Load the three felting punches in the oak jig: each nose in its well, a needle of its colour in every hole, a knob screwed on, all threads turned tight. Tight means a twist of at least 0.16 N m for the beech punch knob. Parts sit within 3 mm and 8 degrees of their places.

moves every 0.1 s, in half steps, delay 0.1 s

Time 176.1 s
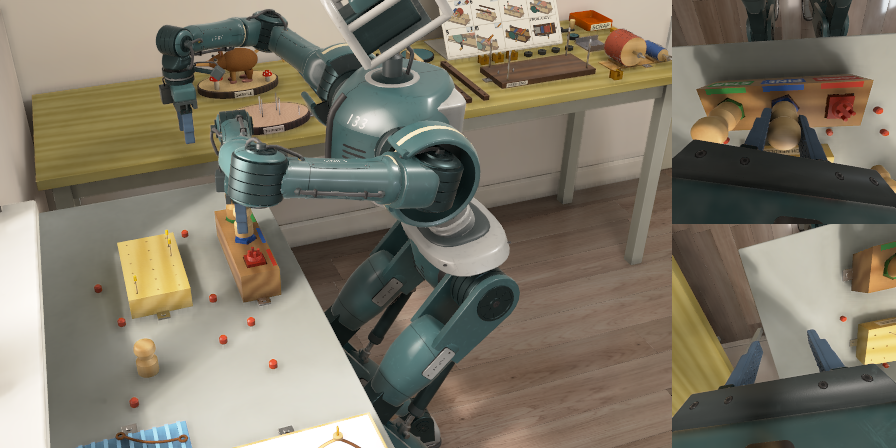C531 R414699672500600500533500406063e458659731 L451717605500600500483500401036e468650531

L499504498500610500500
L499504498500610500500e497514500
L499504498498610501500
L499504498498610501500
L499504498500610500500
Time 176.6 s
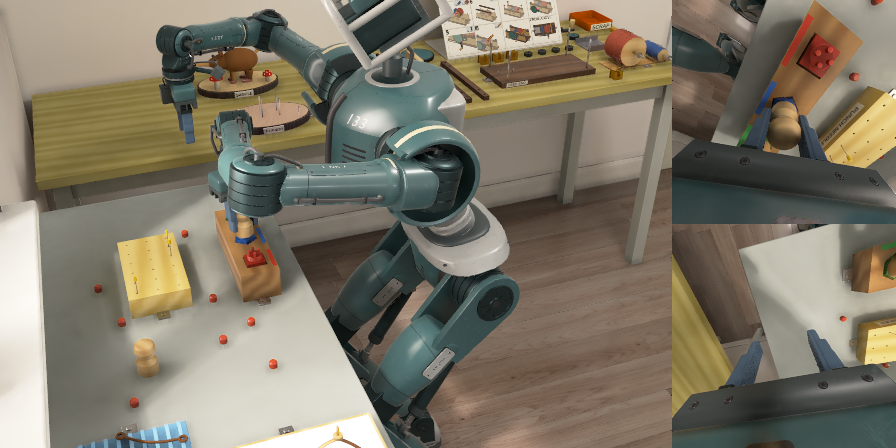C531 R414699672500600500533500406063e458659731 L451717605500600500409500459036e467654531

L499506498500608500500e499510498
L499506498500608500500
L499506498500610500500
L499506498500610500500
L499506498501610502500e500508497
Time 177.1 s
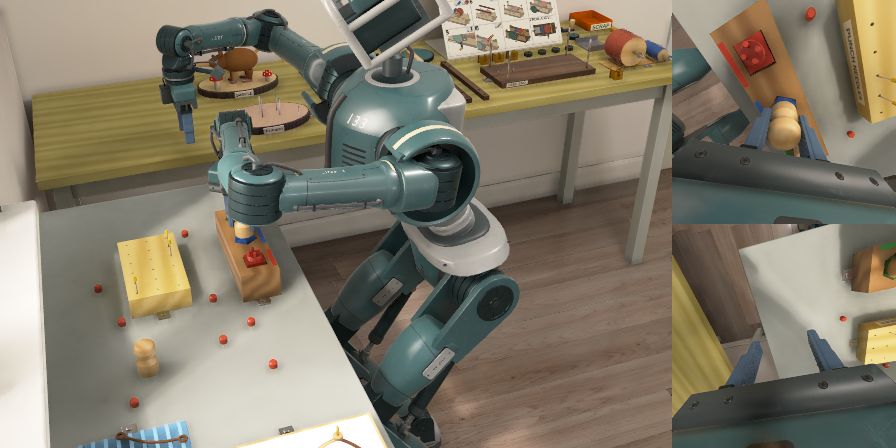C531 R414699672500600500533500406063e458659731 L451717605500600500415500553036e467657531

L499506498500610500500
L499506498500610500500
L499506498500608500500
L499506498501610502500e500508497
L499506498500610500500
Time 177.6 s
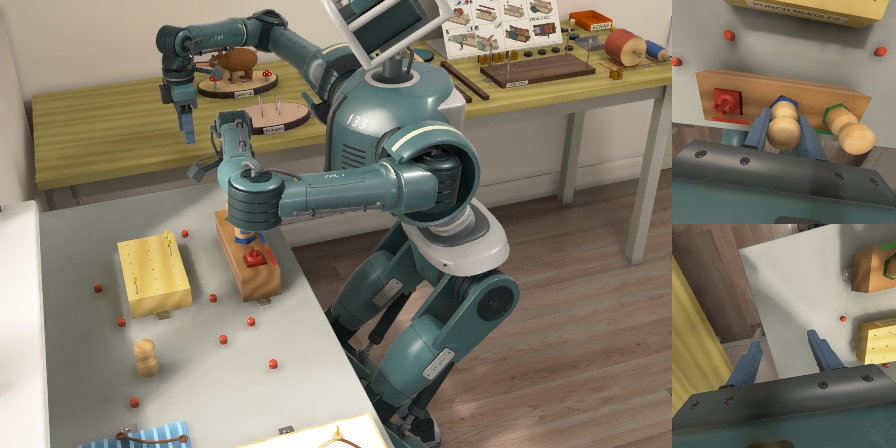C531 R414699672500600500533500406063e458659731 L451717605500600500507500600036e467659531

L499506498500610500500
L499506498500610500500
L499506498500608500500e500506497
L499506498500602500510
L499506498500566500500
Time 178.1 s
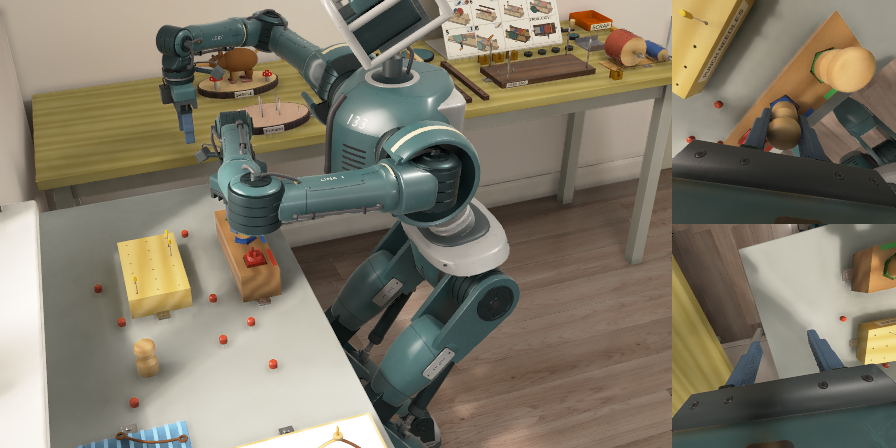C531 R414699672500600500533500406063e458659731 L451717605500600500584500554041e467660530

L499506498500526500500
L500500500
hold
hold
L500500500500456500500
L500500500500412500500
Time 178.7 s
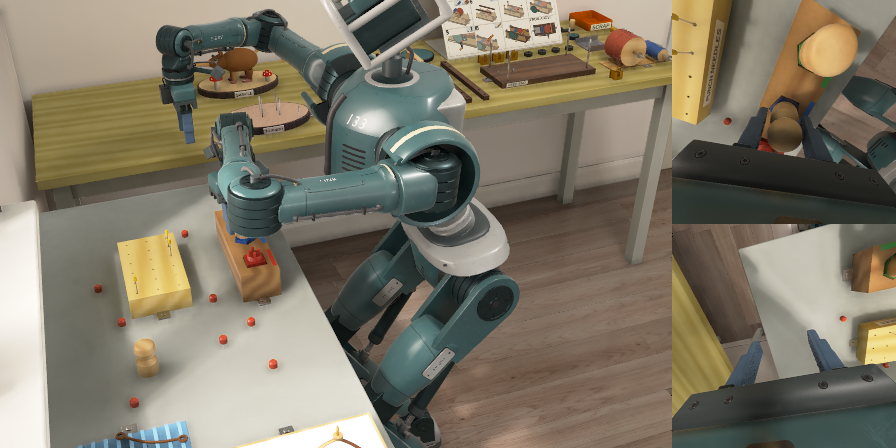C531 R414699672500600500533500406063e458659731 L451718605500600500581500559046e467661530

L500500500500392500500e502488499
L500500500500392500500
L498500501500390500500
L500500500500390500500
L500500500500392500500e502488499
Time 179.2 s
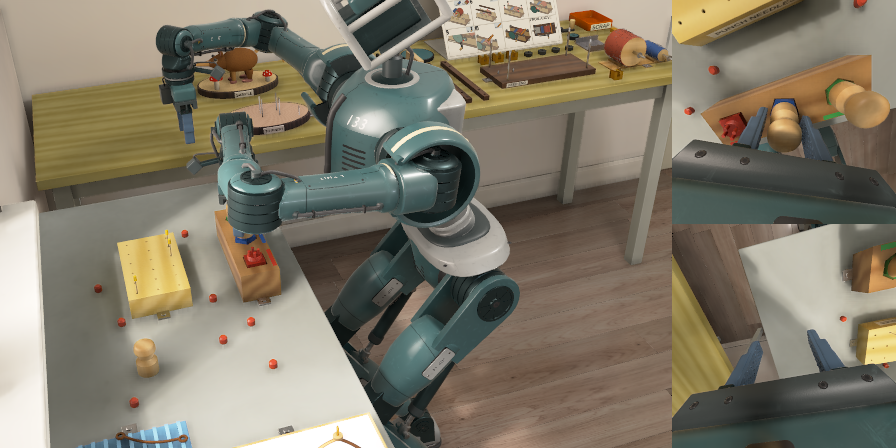C531 R414699672500600500533500406063e458659731 L451718605500600500495500600046e467659531

L500500500500392500500
L500500500500390500500
L500500500500390500500
L500500500500392500500
L500500500500392500500e501486502
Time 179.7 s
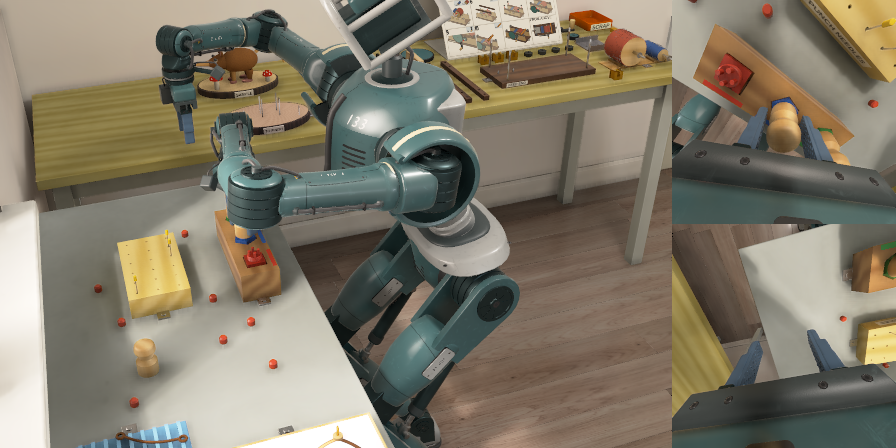C531 R414699672500600500533500406063e458659731 L451718605500600500414500550046e467657531

L500500500500390500500
L500500500500390500500
L500500500500390500500
L500500500500390500500e503482500
L500500500500392500500
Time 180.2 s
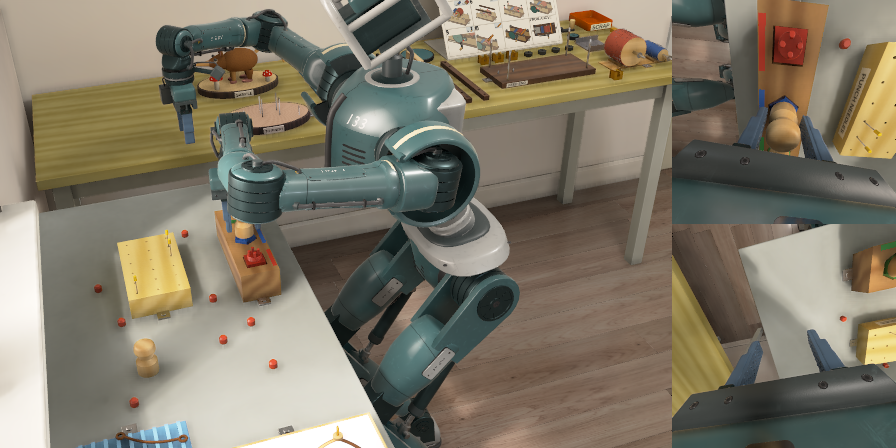C531 R414699672500600500533500406063e458659731 L451718605500600500407500464046e467654531

L500500500500392500500
L500500500500390500500
L501500502500390500500e501488504
L501500502500392500500
L500500500500392500500e503484503
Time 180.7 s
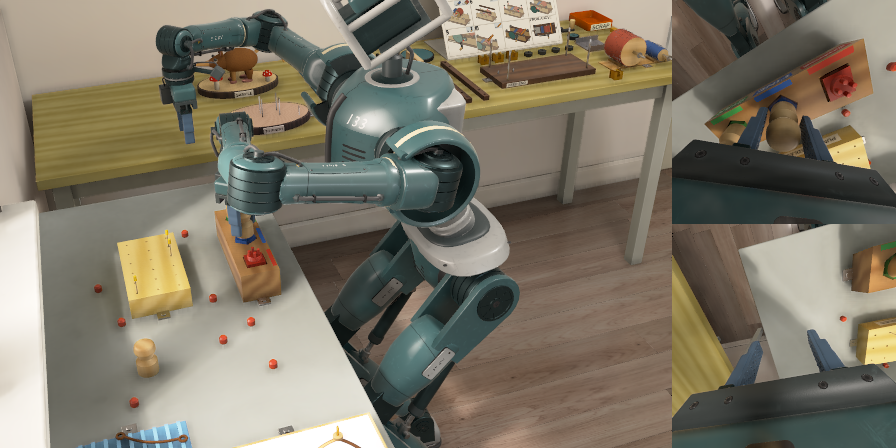C531 R414699672500600500533500406063e458659731 L451718605500600500489500401046e468651532

L499500498500390500500
L500500500500390500500e504480502
L500500500500390500500
L500500500500390500500
L500500500501390502500e505480503
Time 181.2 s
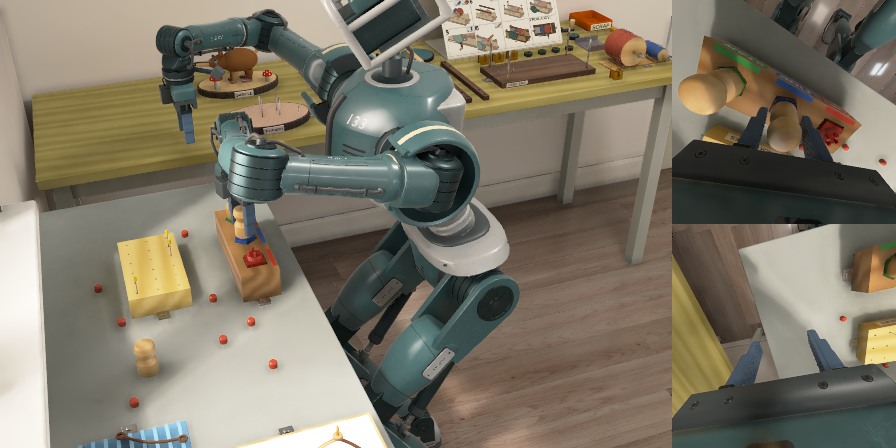C531 R414699672500600500533500406063e458659731 L451718605500600500578500437046e469646533

L500500500500400500500
L501498502500436500500
L500500500500474500500
hold
L500500500500500500460
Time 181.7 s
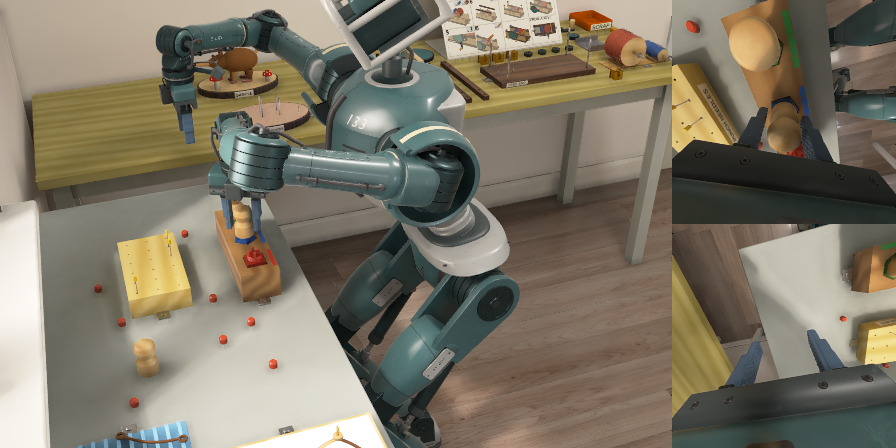C531 R414699672500600500533500405063e458659731 L451718605500600500598500481046e469644534

L500500500500502500460
L500500500500502500460
hold
hold
L500500500500500500460
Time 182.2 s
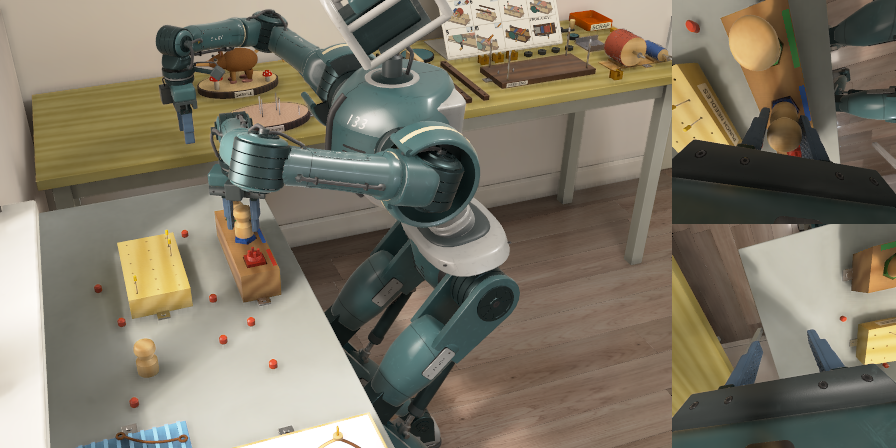C531 R414699672500600500533500406063e458659731 L451718605500600500598500480036e469644534

hold
hold
L500500500500506500500
L500502500500544500500
L500502500500586500500e496514495
L500504500500606500500
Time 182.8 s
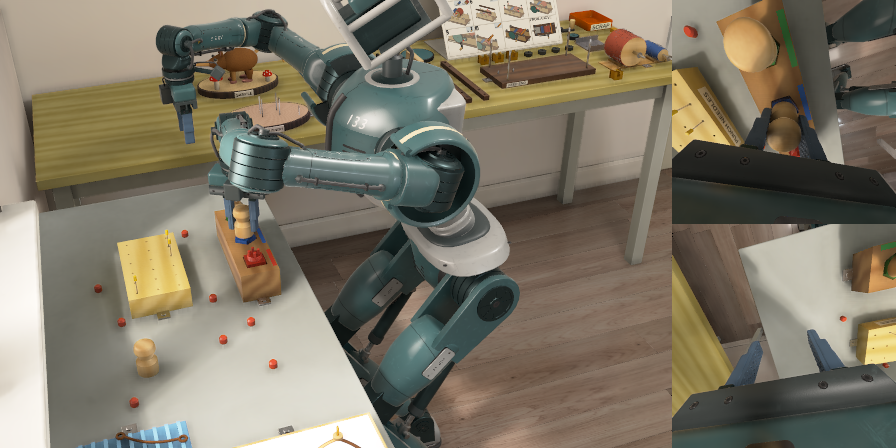C531 R414699672500600500533500406063e458659731 L451718605500600500588500452036e469645533

L500504500500610500500
L500504500500612500500e497516497
L499504498500610500500
L499504498499612498500
L499504498499610498500
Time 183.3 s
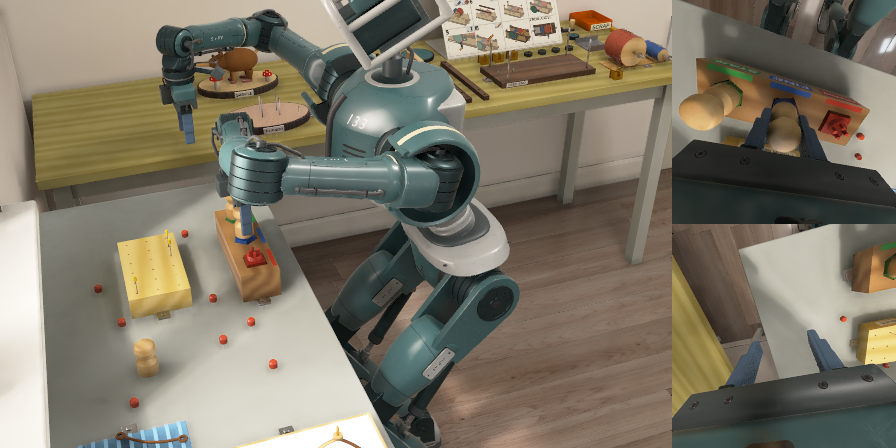C531 R414699672500600500533500405063e458659731 L451718605500600501516501401036e468650532

L499504498500610500500e497514500
L499504498498610501500
L499504498498610501500
L499504498498610501500
L499504498500610500500e499510498
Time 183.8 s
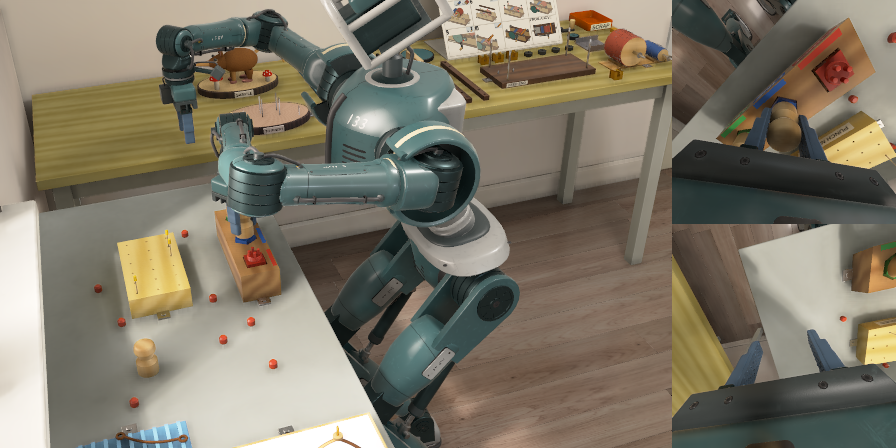C531 R414699672500600500533500406063e458659731 L451718605500600501420500441036e467654531

L499504498498610501500
L499504498498610501500
L499504498498610501500
L499504498500610500500e498508501
L499504498500610500500
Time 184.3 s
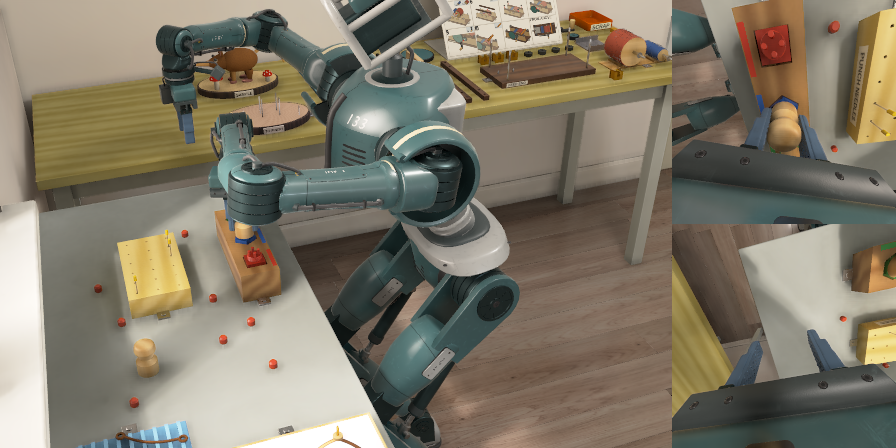C531 R414699672500600500533500406063e458659731 L451718605500600500404500527036e467657531

L499504498501610502500
L499504498501610502500
L499504498500612500500e500506497
L497504500498612501500
L497504500501612502500
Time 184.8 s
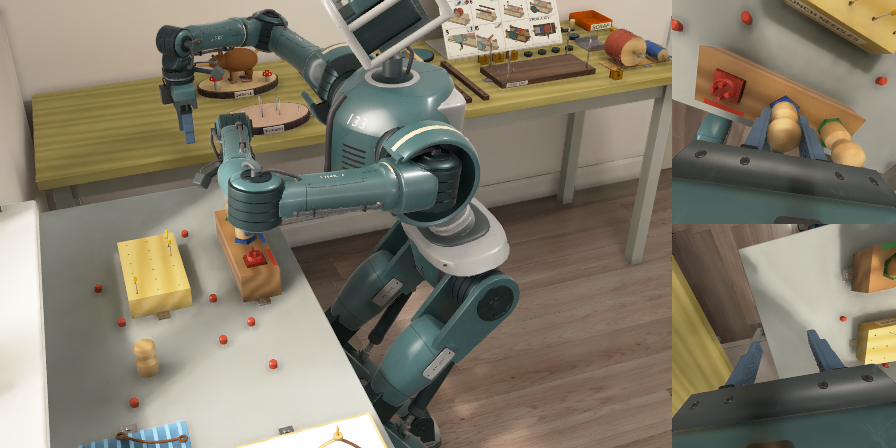C531 R414699672500600500533500406063e458659731 L451718605501600500470500595036e467659531

L499504498501612502500e500508497
L499504498501610502500
L497506500500610500500
L497506500500610500500e500506497
L497506500500602500510
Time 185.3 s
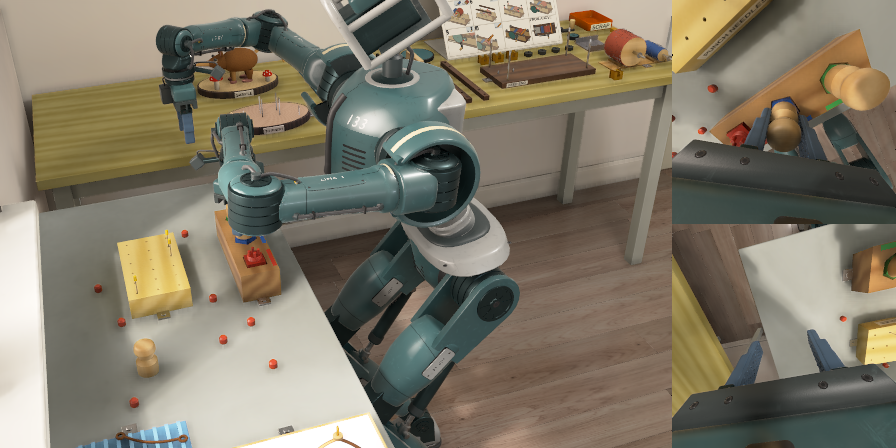C531 R414699672500600500533500406063e458659731 L451718605500600500564500576036e467661531

L499504498500568500500
L500502500
hold
hold
hold
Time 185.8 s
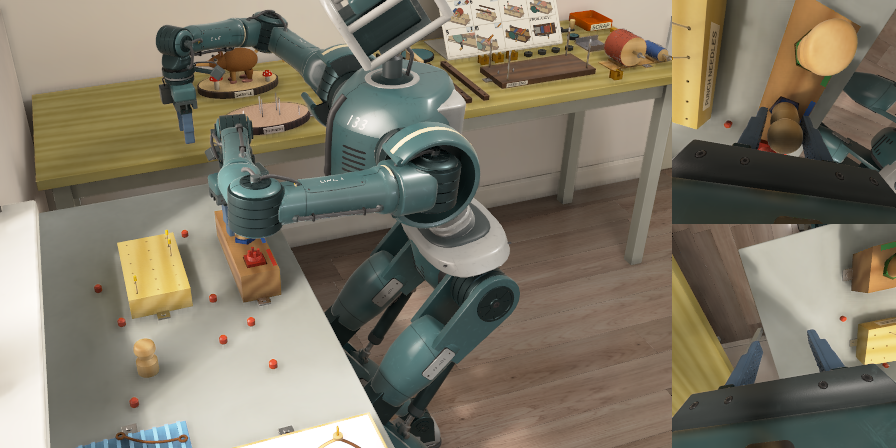C531 R414699672500600500533500406063e458659731 L451719605500600500589500546046e467661530

L500500500500456500500
L500500500500412500500
L500500500500390500500e500492503
L500500500500390500500
L500500500500390500500
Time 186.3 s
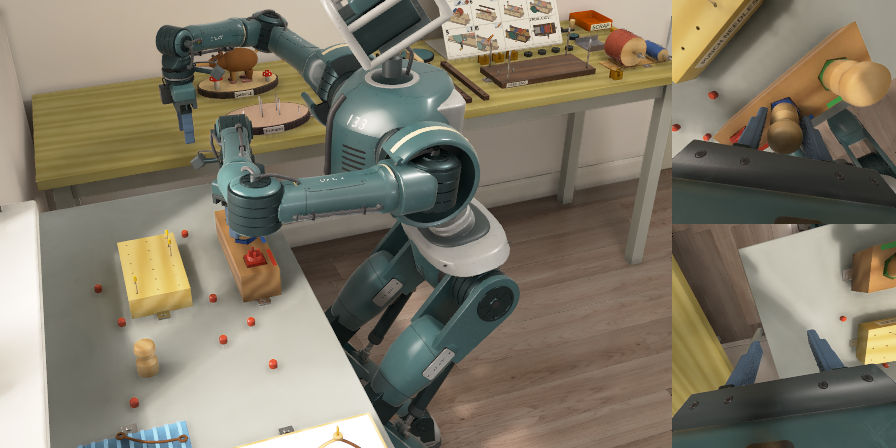C531 R414699672500600500533500406063e458659731 L451719605500600500538500593046e467660530

L500500500500390500500e502490499
L500500500498388501500
L500500500498388501500
L500500500500390500500
L500500500500390500500e502488499
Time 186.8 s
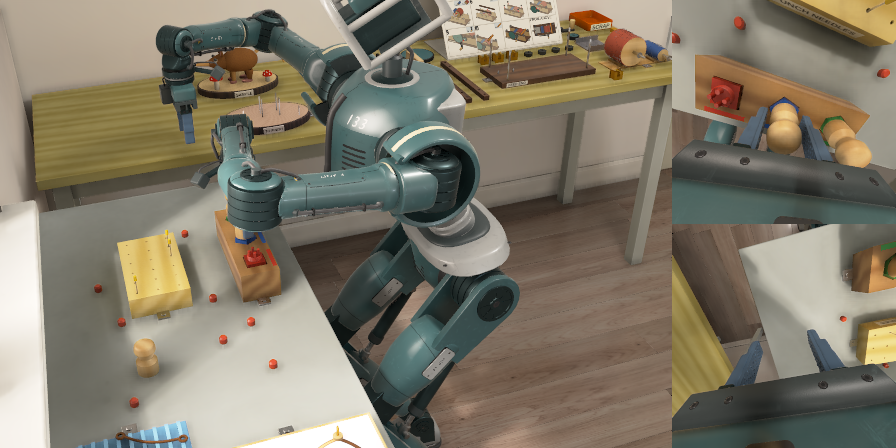C531 R414699672500600500533500405063e458659731 L451719605500600500442500582046e467659531

L500500500500390500500
L500500500500390500500
L500500500500390500500
L500500500500388500500e501488502
L500500500500390500500
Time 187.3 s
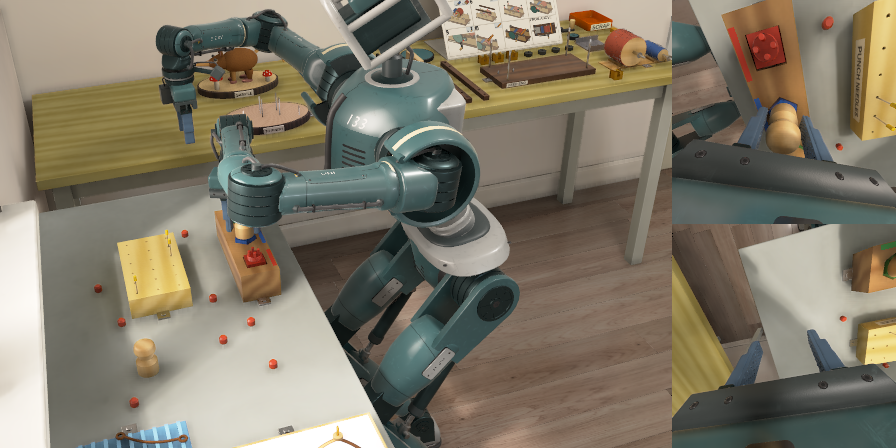C531 R414699672500600500533500406063e458659731 L451719605500600500400500495046e467656531

L500500500500392500500
L500500500500390500500
L500500500500388500500e503482500
L500500500500388500500
L500500500500390500500
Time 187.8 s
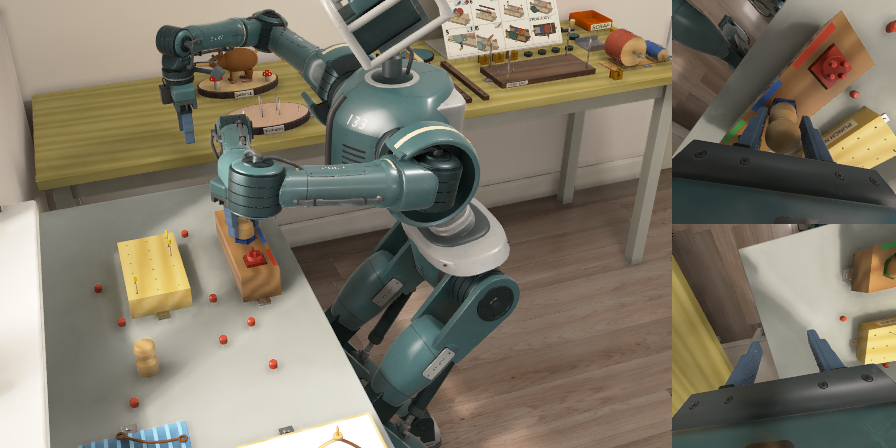C531 R414699672500600500533500406063e458659731 L451719605500600500459500409046e468653531

L501500502500390500500
L500500500500388500500e503484503
L500500500500390500500
L500500500500388500500
L500500500500390500500
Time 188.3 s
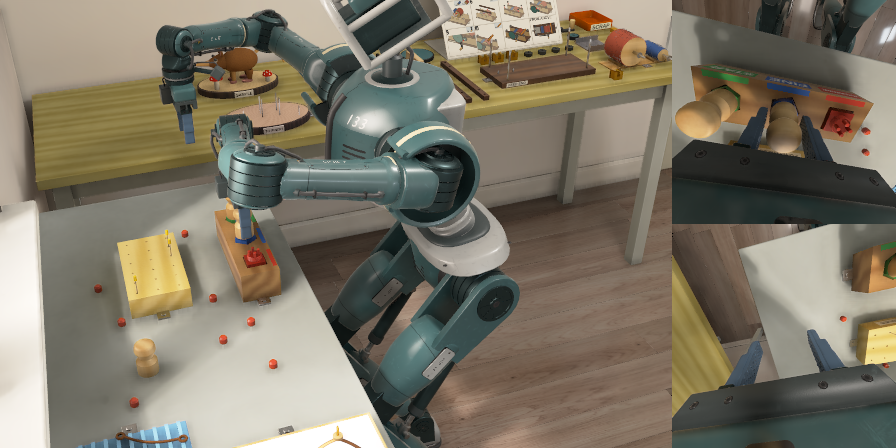C531 R414699672500600500533500406063e458659731 L451719605500600500556500417046e468649532

L500498500500390500500e504480505
L500498500500390500500
L500500500500396500500
L500500500500436500500
L498500501501476502500
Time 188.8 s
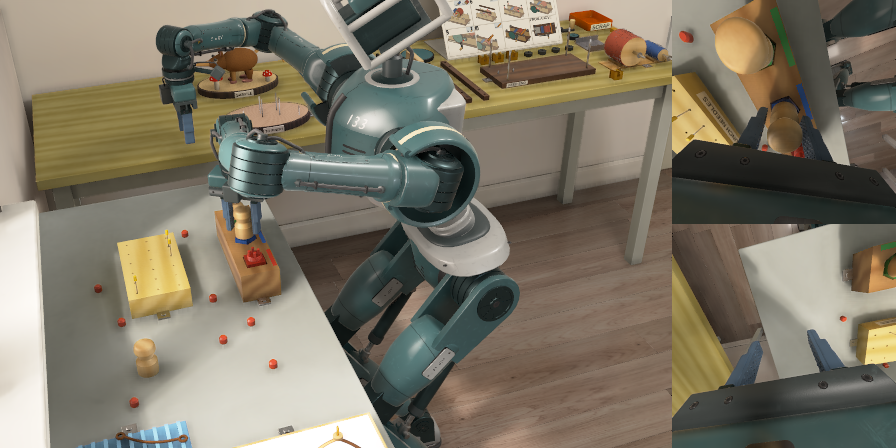C531 R414699672500600500533500406063e458659731 L451719605500600500598500479046e469646533

hold
L500500500500500500460
L502500499500500500460
L500500500500500500460
L500500500500500500463
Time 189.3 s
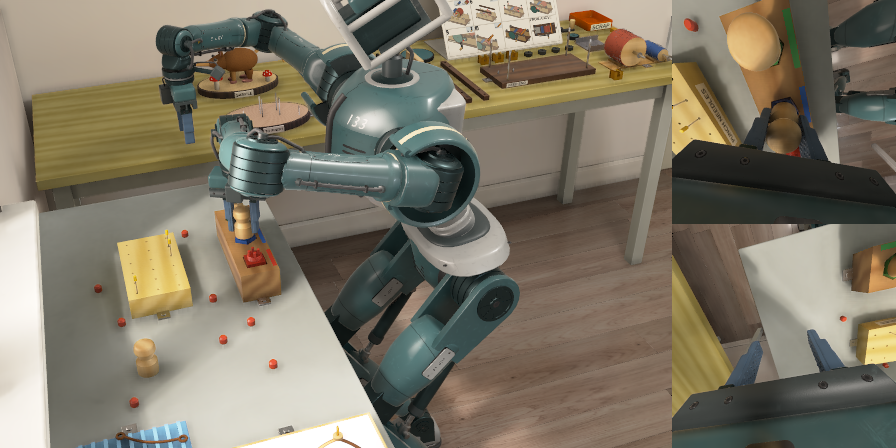C531 R414699672500600500533500406063e458659731 L451719605500600500598500482036e469645533

L500500500500508500500
L500502500500546500500
L500504500500586500500e497510497
L500504500500606500500
L500504500500610500500
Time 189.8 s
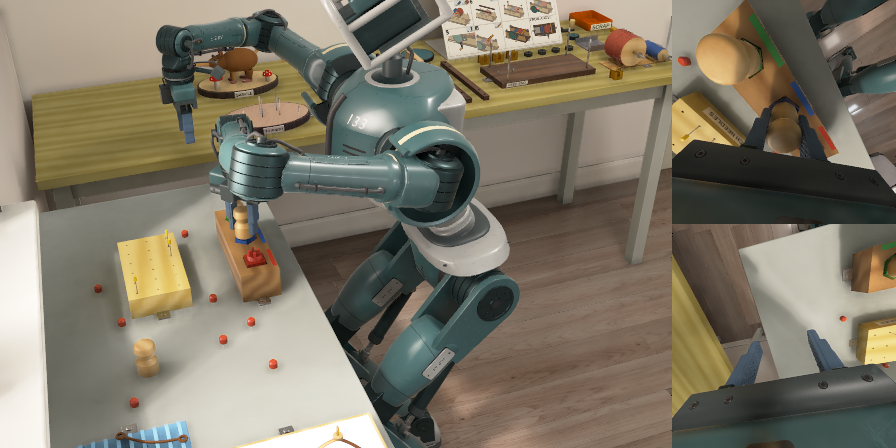C531 R414699672500600500533500406063e458659731 L451719605500600500577500436036e468647532

L499504498500610500500
L499504498500612500500e497516497
L499504498500610500500
L499504498498612501500
L499504498498612501500e497512500
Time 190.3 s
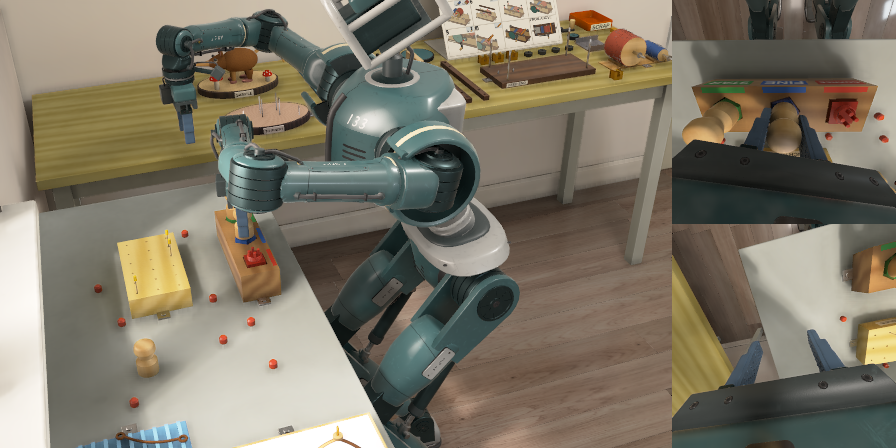C531 R414699672500600500533500406063e458659731 L451719605500600501487501401036e468652531

L499504498498610501500
L499504498498610501500
L499504498498612501500
L499504498500610500500e498510501
L499504498500610500500
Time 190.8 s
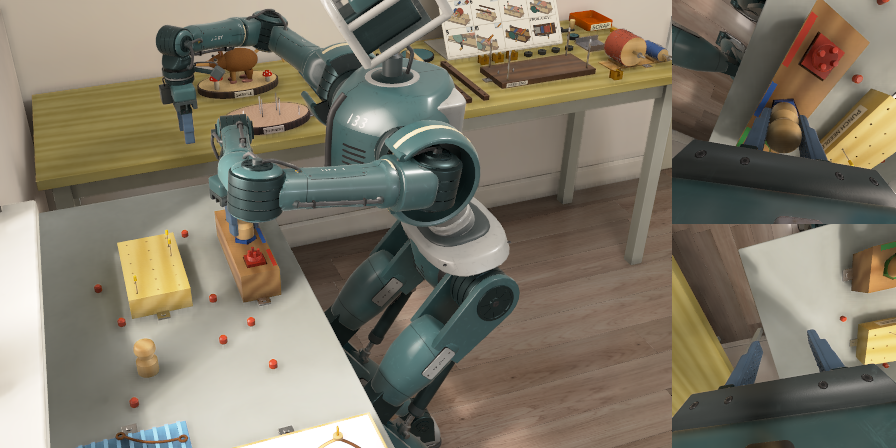C531 R414699672500600500533500406063e458659731 L451719605500600500409500458036e467655531

L499504498498610501500
L499504498498610501500e499508498
L499504498500610500500
L499504498501610502500
L499504498501610502500e500508497
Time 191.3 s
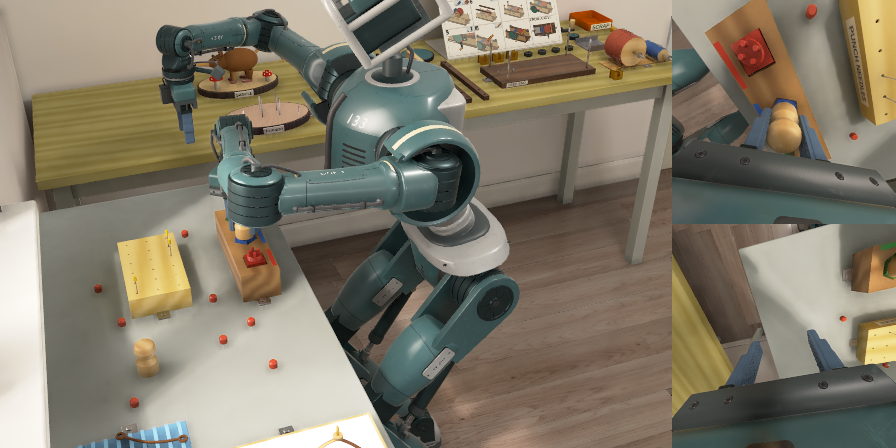C531 R414699672500600500533500406063e458659731 L451719605500600500422500562036e467658531

L499506498500612500500
L499506498500610500500
L499506498501612502500
L499506498501610502500e500506500
L497506500500610500500
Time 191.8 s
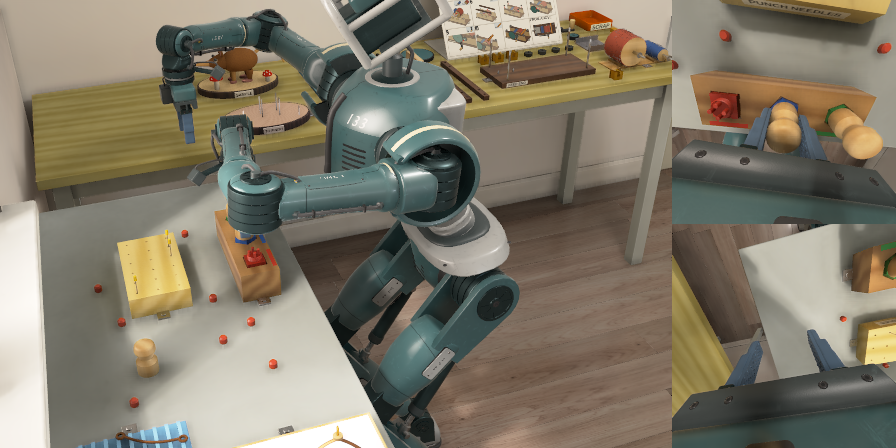C531 R414699672500600500533500406063e458659731 L451719605500600500510500599036e467660530

L497506500500612500500
L499506498500610500500
L499506498500610500500e500504497
L499506498500604500510
L499506498502566499500
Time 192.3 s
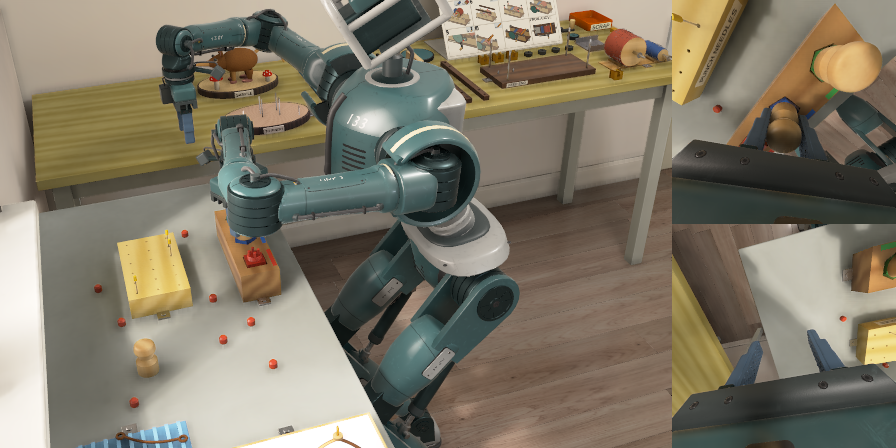C531 R414699672500600500533500406063e458659731 L451720605500600500587500550044e467661531

hold
L500500500500504500500
hold
hold
L500500500500456500500
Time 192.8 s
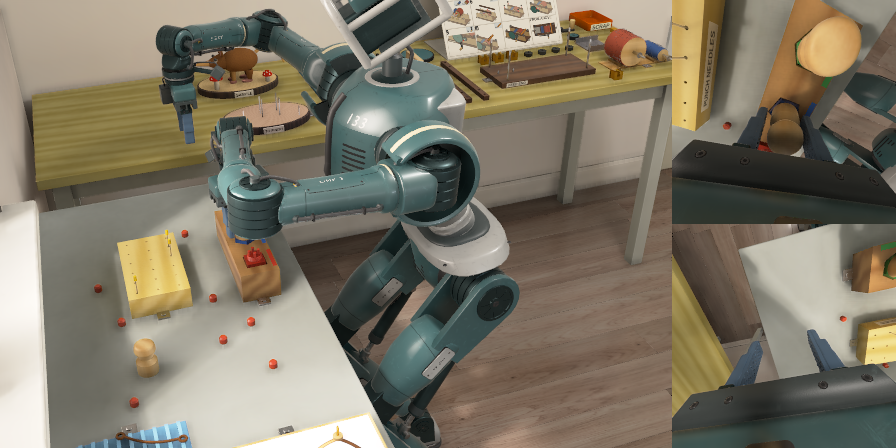C531 R414699672500600500533500406063e458659731 L451720605500600500589500545046e467662530

L500500500500410500500
L500500500500392500500e502490499
L500500500500390500500
L500498500500388500500
L498498501500388500500
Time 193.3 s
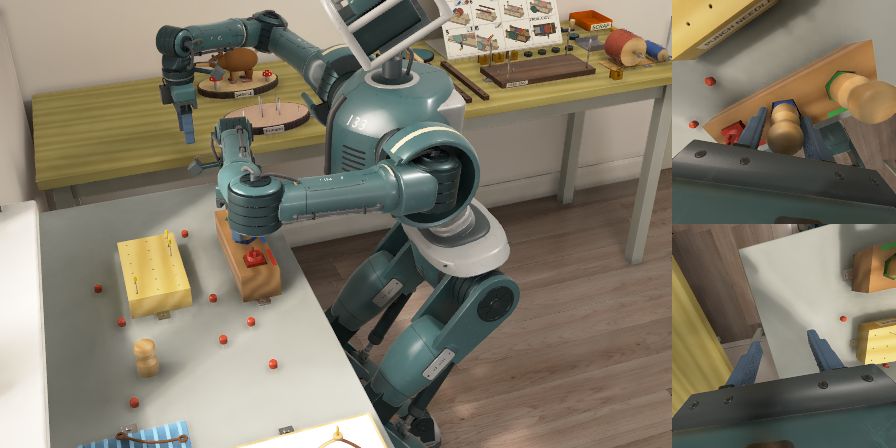C531 R414699672500600500533500405063e458659731 L451720605500600500518500598046e467661530

L500500500500390500500e500490503
L500500500500392500500
L500500500500390500500
L500502500500388500500
L500500500500390500500e501488502
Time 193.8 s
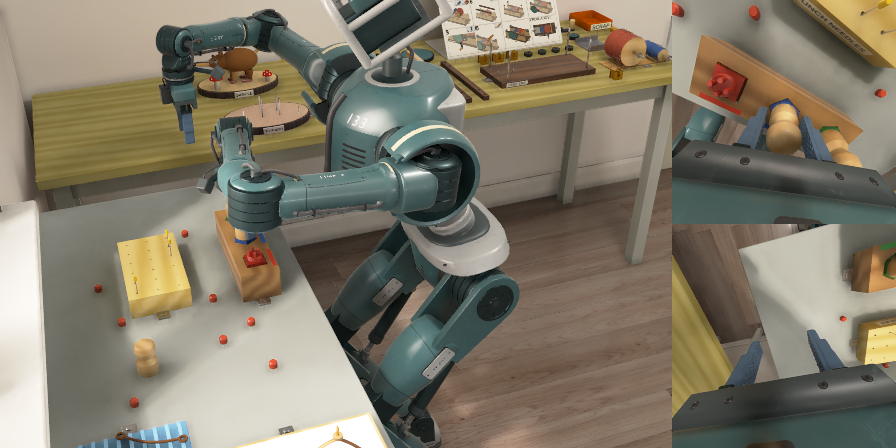C531 R414699672500600500533500406063e458659731 L451720605500600500421500561046e467659530

L500500500500390500500
L500500500499390498500
L500500500499390498500
L500500500500388500500e501484504
L501500502500390500500
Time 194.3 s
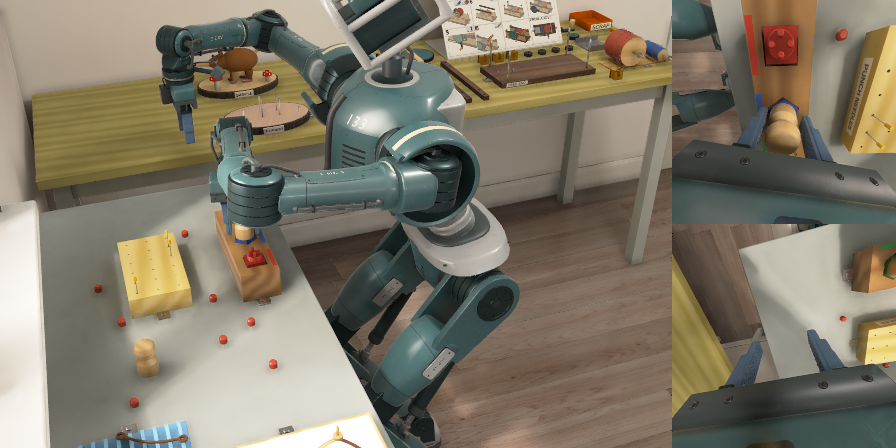C531 R414699672500600500533500405063e458659731 L451720605500600500403500476046e467656531

L500500500500388500500
L500500500500390500500
L500500500500390500500
L500500500500390500500e501488504
L500500500500390500500
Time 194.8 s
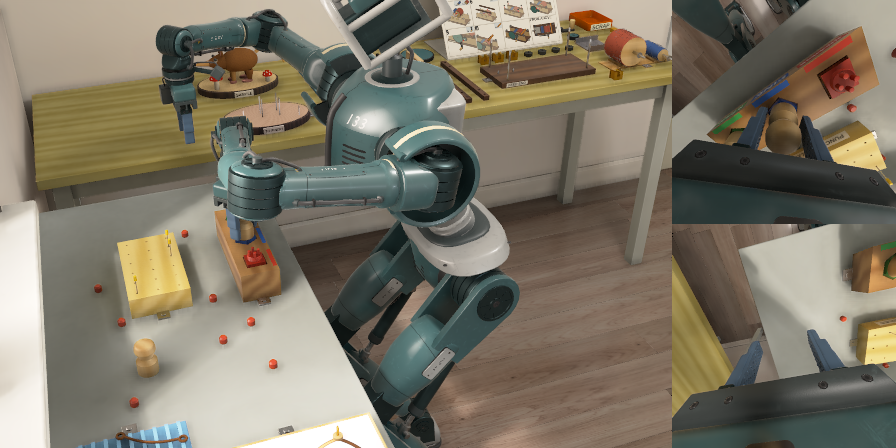C531 R414699672500600500533500406063e458659731 L451720605500600500479500402046e467654531

L500500500500388500500e503482503
L500500500500390500500
L500500500500388500500
L500500500500390500500
L500500500500388500500e502482506
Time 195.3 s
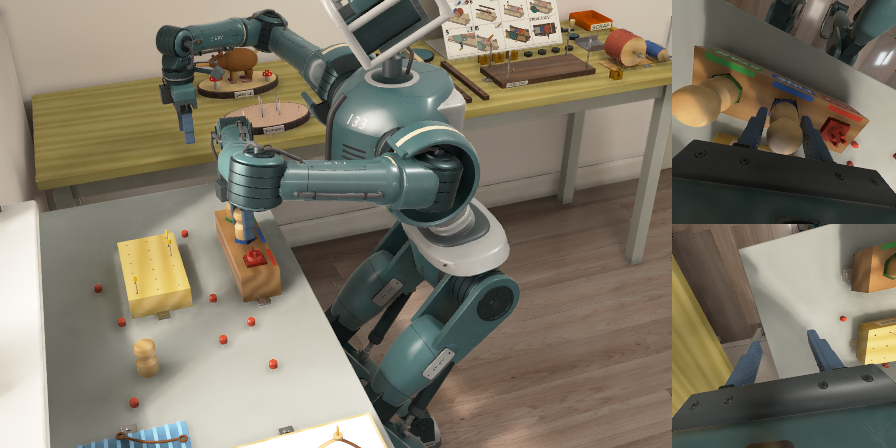C531 R414699672500600500533500406063e458659731 L451720605500600500563500423046e468650532

L500500500500390500500
L500498500500398500500
L500500500500434500500
hold
L500500500500496500500
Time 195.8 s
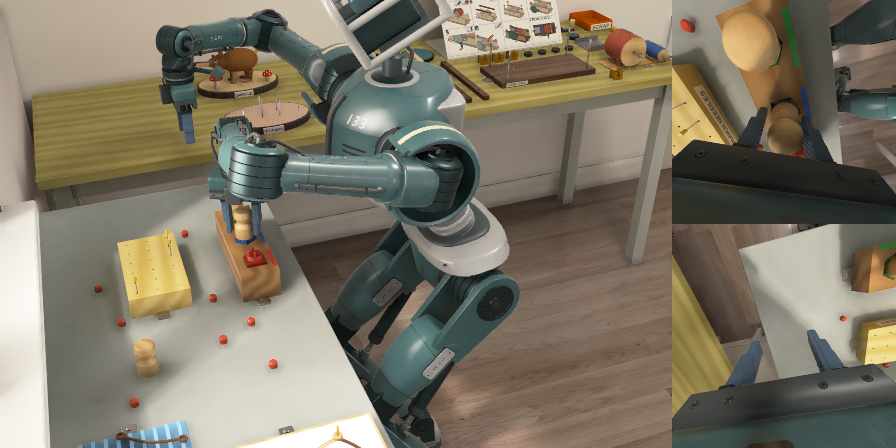C531 R414699672500600500533500406063e458659731 L451720605500600500598500481046e468647533

L500500500500500500460
L500500500500500500460
L500500500500500500460
L500500500500500500463
hold
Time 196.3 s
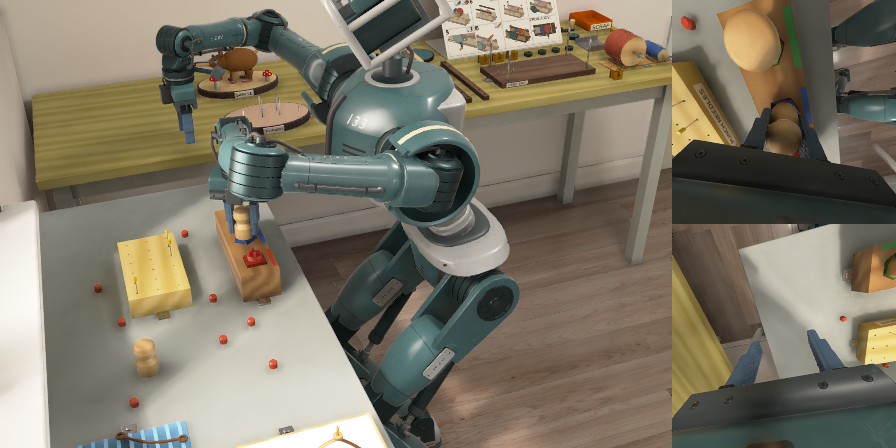C531 R414699672500600500533500406063e458659731 L451720605500600500598500482036e468647533

hold
L500500500500508500500
L500502500500540500500
L500502500501574502500e499510496
L500504500501592502500
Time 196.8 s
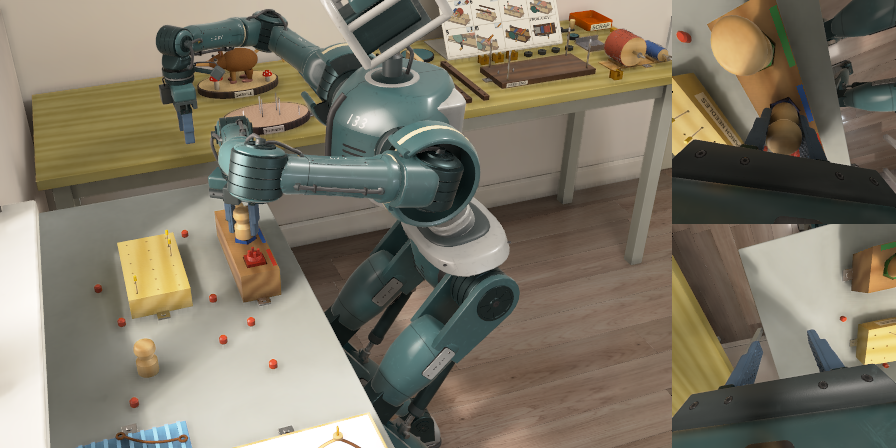C531 R414699672500600500533500406063e458659731 L451720605499600500585501448036e468648533

L500504500500596500500
L500504500499596498500e497512500
L500504500499598498500
L500504500499596498500
L500504500500598500500
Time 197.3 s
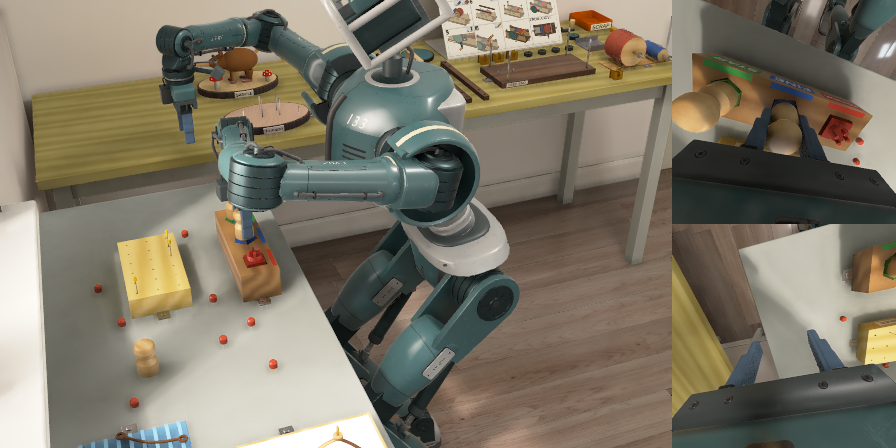C531 R414699672500600500533500406063e458659731 L451720605500600500524500403036e468652532

L500504500500598500500e499510498
L499504498500598500500
L499504498499596498500
L499504498497592500500
L499504498498580501500e498504501
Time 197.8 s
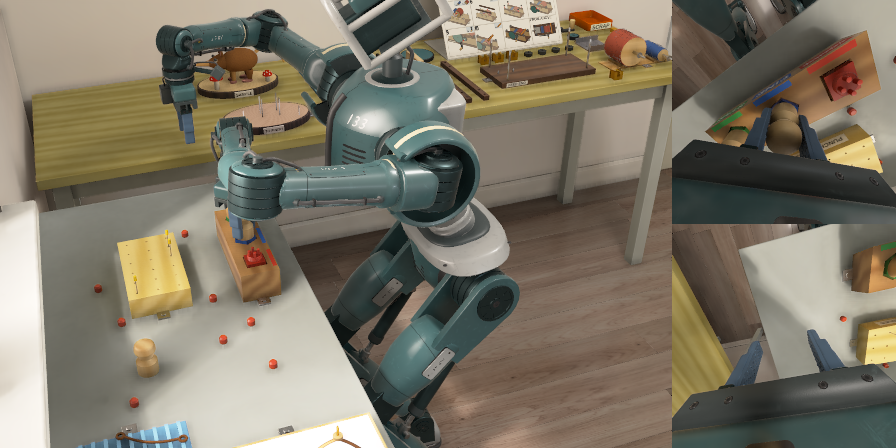C531 R414699672500600500533500406063e458659731 L451720605500600500435500424036e467655531

L499504498500566500500
L499504498500560500500
L499504498498558501500
L499504498498558501500
L499504498498554501500
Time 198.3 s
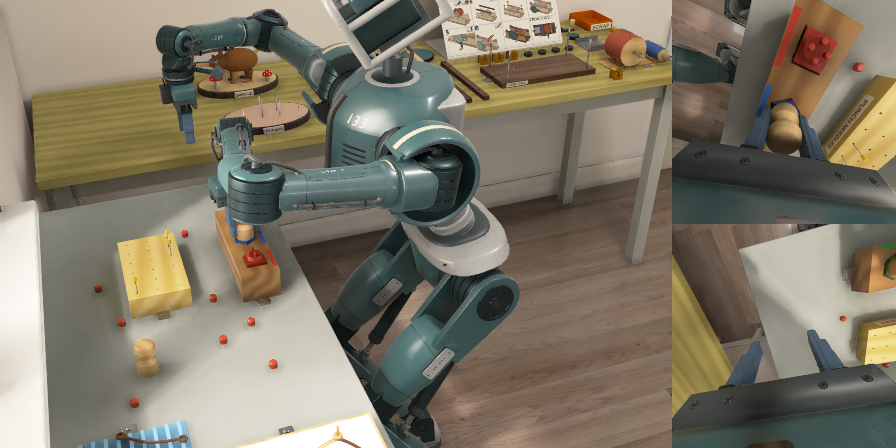C531 R414699672500600500533500406063e458659731 L451720605500600500407500463036e467656531

L499504498498536501500
hold
hold
hold
L499504496500502500524
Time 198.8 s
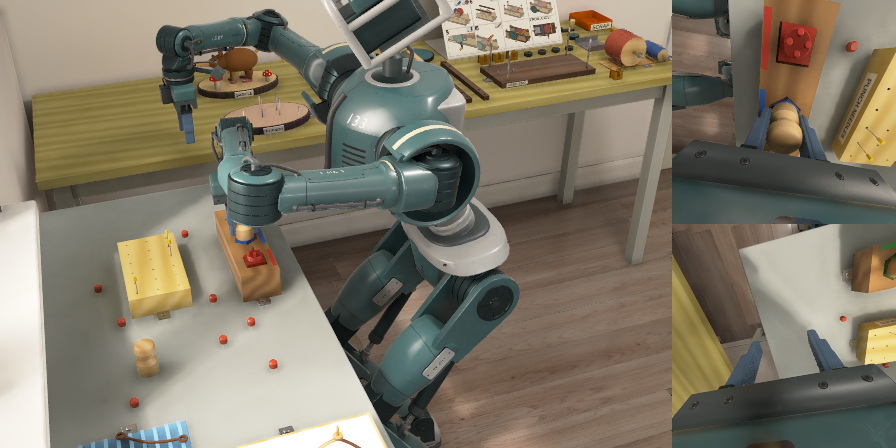C531 R414699672500600500533500406063e458659731 L451720605500600500403500477036e467657531

hold
hold
hold
hold
hold
L500498500500476500500e501490502
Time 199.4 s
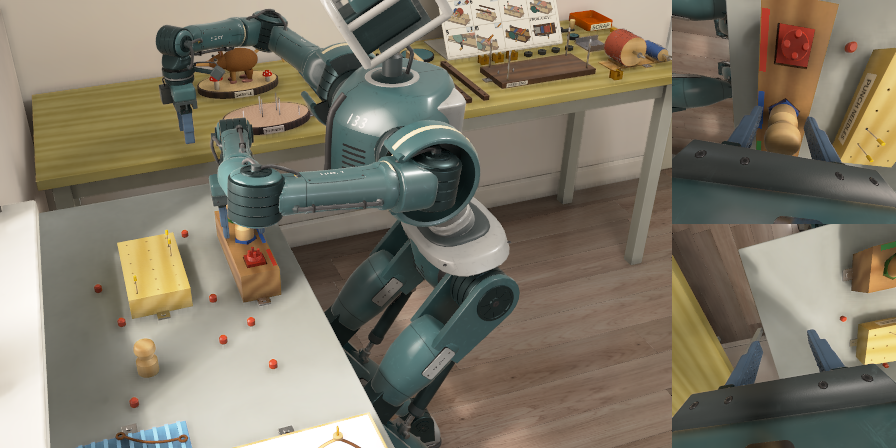C531 R414699672500600500533500406063e458659731 L451721605500600500402500478060e467657531

L500498500500434500500
L498500501500402500500
L500500500500390500500
L500500500500412500500e501486504
L500500500500456500500
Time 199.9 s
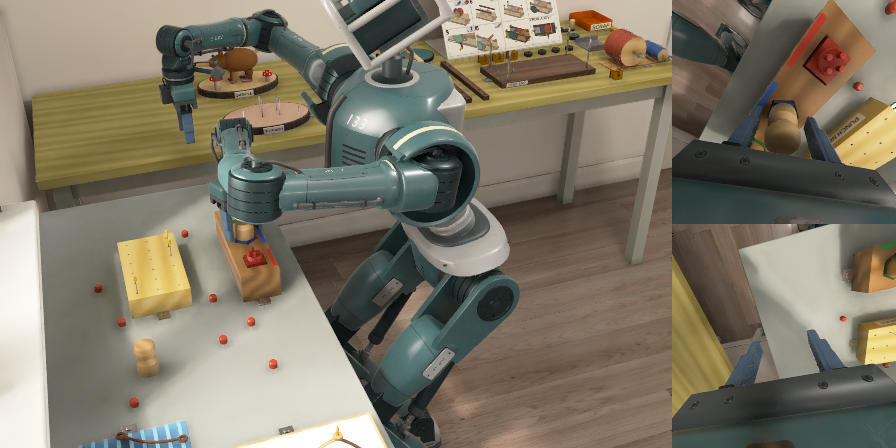C531 R414699672500600500533500406063e458659731 L451721605500600500439500421060e467654531

hold
L500500500
hold
L500492500500500500504
L500476500
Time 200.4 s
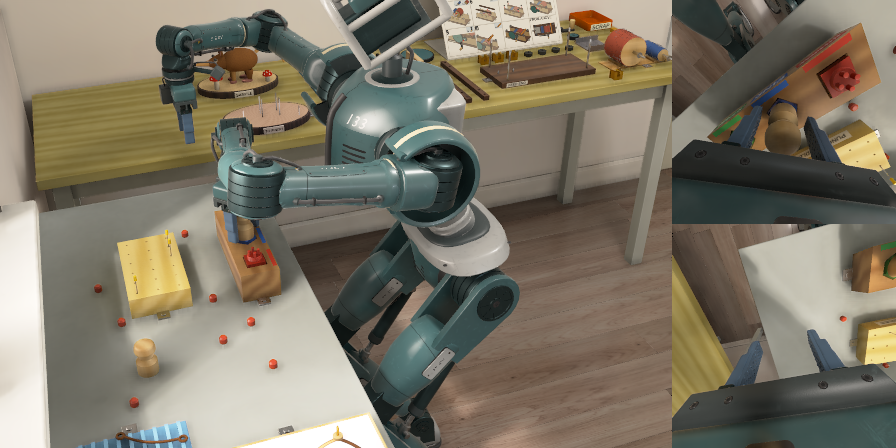C531 R414699672500600500533500406063e458659731 L451719605500600500448500414064e467654531

L499452498
L498426494
L488422473500492500500
L474446444500484500500
L463474417500476500500
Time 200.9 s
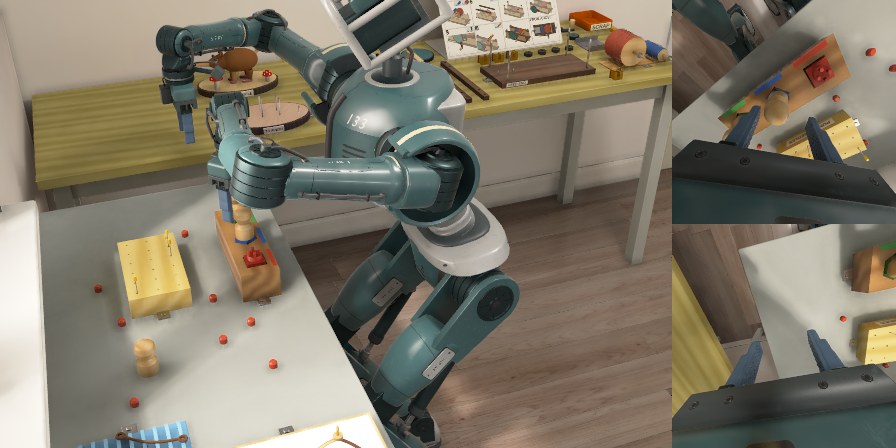C531 R414699672500600500533500406063e458659731 L448705599499600500453500412064e471647526

L457490406499472498500
L457498403499472498500
L457502403500474500500e537504444
L456502402500472500500e536504450
L455500405500472500500e533506458
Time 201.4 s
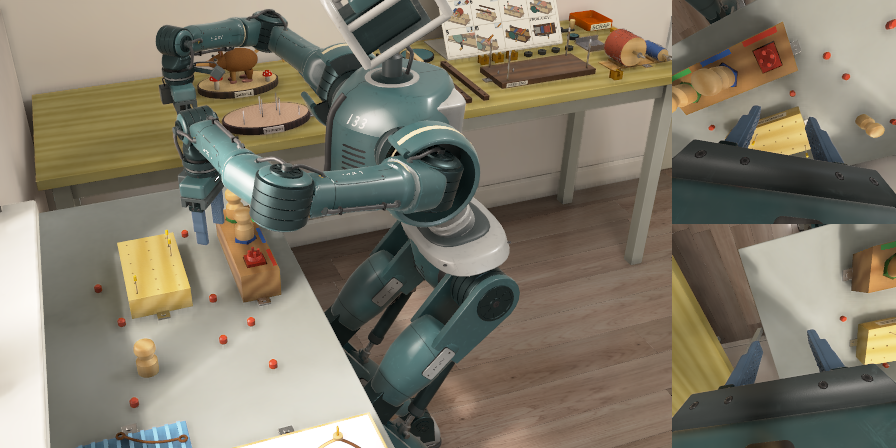C531 R414699672500600500533500406063e458659731 L436703571500600501479501402064e480648511

L456500402500472500500e529510463
L456500402498472501500e527504470
L457500403498474501500
L455500405498474501500
L455500405500472500500
